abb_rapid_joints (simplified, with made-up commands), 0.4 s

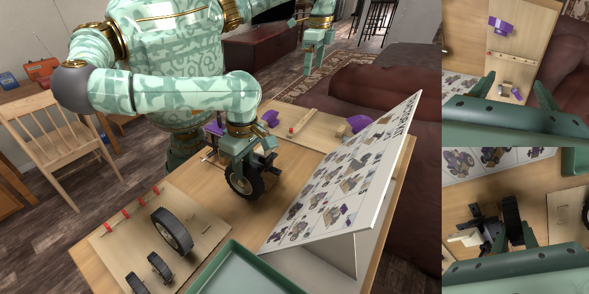R joints 98 26 -99 88 -121 97 22, 530 -118 104, 0 -1 -100, 17 -98 1, 28. L joints 128 62 -114 116 136 -105 94, 435 301 226, -1 0 -100, -17 99 0, 81. Torso joints 295. Base. Camera 829 -388 498, -64 45 -61, 63 77 -9
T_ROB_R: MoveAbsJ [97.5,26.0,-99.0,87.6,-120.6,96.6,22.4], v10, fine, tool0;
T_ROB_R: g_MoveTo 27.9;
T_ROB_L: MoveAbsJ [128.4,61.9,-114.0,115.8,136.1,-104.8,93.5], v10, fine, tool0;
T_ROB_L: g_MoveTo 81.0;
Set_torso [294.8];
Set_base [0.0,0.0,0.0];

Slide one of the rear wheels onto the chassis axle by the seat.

T_ROB_R: MoveAbsJ [97.3,24.7,-98.8,87.2,-120.7,96.7,23.3], v30, fine, tool0;
T_ROB_R: g_MoveTo 0.2;
Set_base [0.1,0.1,0.0];
